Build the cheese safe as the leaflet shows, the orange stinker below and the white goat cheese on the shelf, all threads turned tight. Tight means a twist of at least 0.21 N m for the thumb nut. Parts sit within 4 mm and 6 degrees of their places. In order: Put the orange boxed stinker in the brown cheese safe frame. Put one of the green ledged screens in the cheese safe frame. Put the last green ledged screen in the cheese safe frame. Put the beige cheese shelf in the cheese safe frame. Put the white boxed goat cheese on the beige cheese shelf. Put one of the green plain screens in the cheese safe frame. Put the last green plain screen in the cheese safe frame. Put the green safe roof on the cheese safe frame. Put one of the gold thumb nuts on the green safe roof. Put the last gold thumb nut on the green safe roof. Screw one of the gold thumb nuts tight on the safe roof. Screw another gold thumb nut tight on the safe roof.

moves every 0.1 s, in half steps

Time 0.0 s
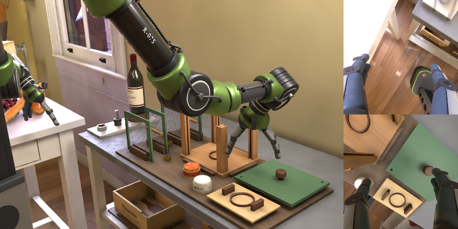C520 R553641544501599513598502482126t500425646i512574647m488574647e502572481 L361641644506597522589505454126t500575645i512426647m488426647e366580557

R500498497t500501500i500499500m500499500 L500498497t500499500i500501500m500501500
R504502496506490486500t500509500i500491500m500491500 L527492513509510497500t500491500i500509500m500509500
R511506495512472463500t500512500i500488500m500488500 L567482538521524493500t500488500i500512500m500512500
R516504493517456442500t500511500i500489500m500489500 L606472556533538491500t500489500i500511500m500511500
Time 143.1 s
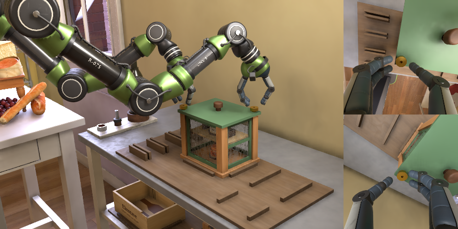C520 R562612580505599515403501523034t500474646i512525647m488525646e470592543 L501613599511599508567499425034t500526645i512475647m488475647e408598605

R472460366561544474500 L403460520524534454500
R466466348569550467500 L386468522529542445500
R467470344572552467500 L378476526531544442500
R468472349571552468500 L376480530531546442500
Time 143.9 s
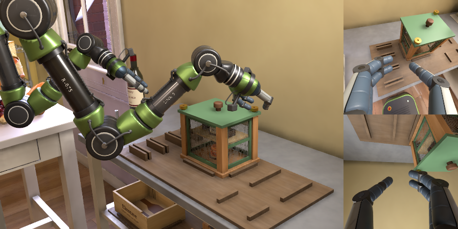C520 R556604545543571556421500561034t500474646i512525647m488525646e447612517 L467604607571568516523499403034t500526645i512475647m488475647e358619606

hold
L495498501
hold
hold
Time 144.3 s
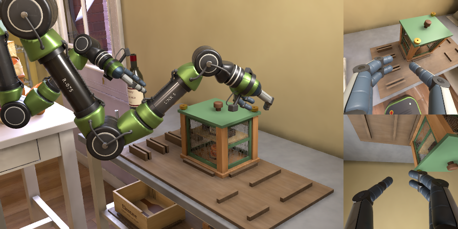C520 R556604545543571556421499562034t500474646i512525647m488525646e447612517 L466604607573567516522500402034t500526645i512475647m488475647e354619605

hold
hold
R495498501
hold
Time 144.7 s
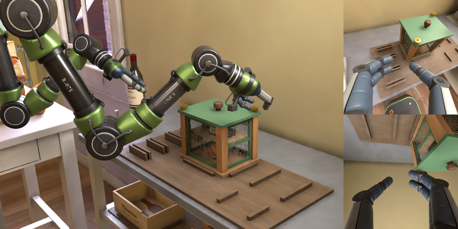C520 R556604545543571556421500562034t500474646i512525647m488525646e447612517 L466604607573567516522500402034t500526645i512475647m488475647e354619605

hold
R497498501
hold
hold
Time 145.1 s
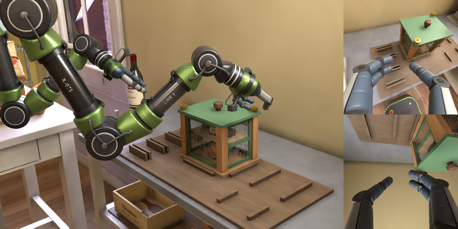C520 R556604545543571556421500562034t500474646i512525647m488525646e446612517 L466604607572567516522500402034t500526645i512475647m488475647e354619605

hold
hold
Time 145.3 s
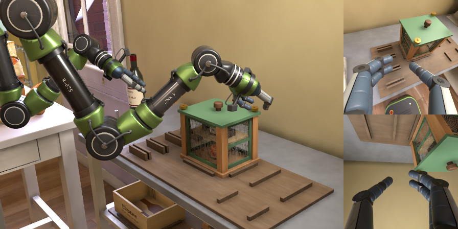C520 R556604545543571556421500561034t500474646i512525647m488525646e447612517 L466604607572567516522500402034t500526645i512475647m488475647e354619605

R497498501
done
